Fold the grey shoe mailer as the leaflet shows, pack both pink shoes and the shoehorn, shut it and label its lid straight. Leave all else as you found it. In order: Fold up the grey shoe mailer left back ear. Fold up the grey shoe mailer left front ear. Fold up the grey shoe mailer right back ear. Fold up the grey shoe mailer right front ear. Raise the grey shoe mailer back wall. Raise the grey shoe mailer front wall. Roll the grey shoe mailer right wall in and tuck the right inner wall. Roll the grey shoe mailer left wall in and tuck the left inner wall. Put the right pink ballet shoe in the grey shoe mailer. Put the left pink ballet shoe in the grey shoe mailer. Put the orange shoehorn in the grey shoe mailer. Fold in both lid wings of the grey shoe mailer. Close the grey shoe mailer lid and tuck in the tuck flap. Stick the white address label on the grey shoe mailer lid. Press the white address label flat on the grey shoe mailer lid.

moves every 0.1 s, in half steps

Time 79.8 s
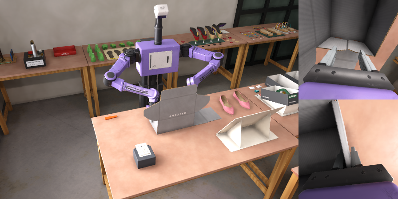C534 R507801615502597475406494467020e427725641 L578784641499600500466500594068e635710698

R492536491497498499496
R492534488497498499508
R493534490
hold
hold
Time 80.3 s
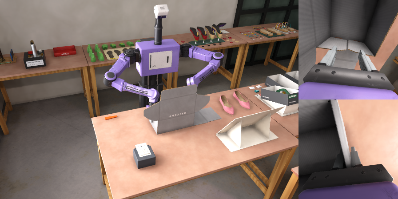C534 R507801615502597476406494468019e427725641 L578784641499600500466500594068e636710698

hold
hold
R494536487
R494540487
hold
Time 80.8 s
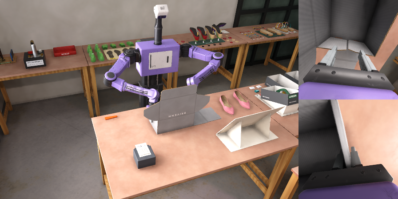C534 R507801615502597476406494468020e427725641 L578784641499600500466500594068e635710698

R494540487
R494540487493496497508
hold
hold
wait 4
R494540487
